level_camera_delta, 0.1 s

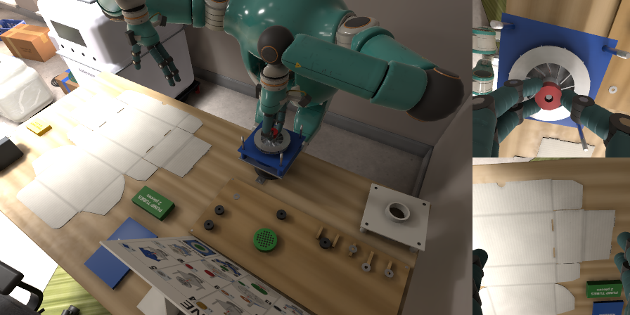R -262 449 709, 0 100 0, 83 0 -56, 126, tips 0 -75 146, 12 74 147, -12 74 147. L 58 523 521, 0 100 0, -41 0 -91, 16, tips 0 17 144, 12 -16 146, -12 -17 146. Base. Camera 1406, -5 77 64, 100 7 0

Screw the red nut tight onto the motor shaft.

R500500500 L499499500500555500485t500482491i500515494m500516494 B500500500
